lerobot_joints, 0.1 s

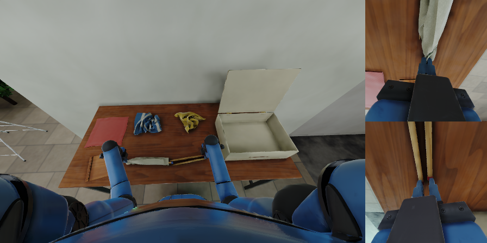R joints -6 -2 98 0 -95 -98, 420 -180 26, 0 0 -100, 97 24 0, 18. L joints 27 2 93 0 -95 -119, 408 386 28, 0 0 -100, -100 3 0, 3. Torso joints 757. Base. Camera 103 -2 874, 60 -3 -80, -4 -100 0
{"right_j1.pos": -6.0, "right_j2.pos": -2.3, "right_j3.pos": 97.6, "right_j4.pos": 0.0, "right_j5.pos": -95.3, "right_j6.pos": -98.0, "right_grip.pos": 20, "left_j1.pos": 27.4, "left_j2.pos": 2.0, "left_j3.pos": 93.2, "left_j4.pos": -0.1, "left_j5.pos": -95.1, "left_j6.pos": -119.2, "left_grip.pos": 3, "t1.pos": 756.5, "forward.pos": 0.0, "left.pos": 0.0, "turn_left.pos": 0.0}

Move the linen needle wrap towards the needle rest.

{"right_j1.pos": -6.1, "right_j2.pos": -2.5, "right_j3.pos": 99.2, "right_j4.pos": 0.0, "right_j5.pos": -96.8, "right_j6.pos": -97.9, "right_grip.pos": 20, "left_j1.pos": 27.4, "left_j2.pos": 2.1, "left_j3.pos": 93.1, "left_j4.pos": -0.1, "left_j5.pos": -95.1, "left_j6.pos": -119.4, "left_grip.pos": 0, "t1.pos": 756.2, "forward.pos": -0.1, "left.pos": 0.2, "turn_left.pos": 0.0}
